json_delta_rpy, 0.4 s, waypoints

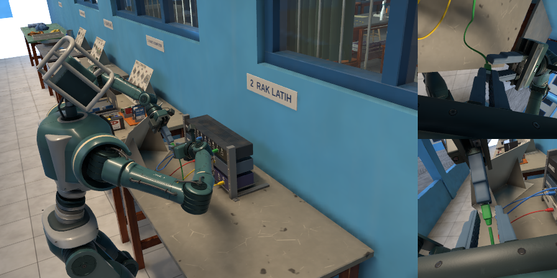R 396 -10 1059, -9 97 -22, 100 9 -1, 25. L 392 22 1075, 5 -74 -67, 5 -67 74, 7. Base. Camera -214 -1354 1742, 45 79 -41, 85 -52 -7

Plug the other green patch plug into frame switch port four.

{"right": {"position": {"x": -0.9, "y": 0.1, "z": 0.0}, "grip": 0.00}, "left": {"position": {"x": 0.0, "y": 0.1, "z": 0.0}, "rotation": {"roll": 0.1, "pitch": -0.1, "yaw": 0.1}, "grip": 0.04}}
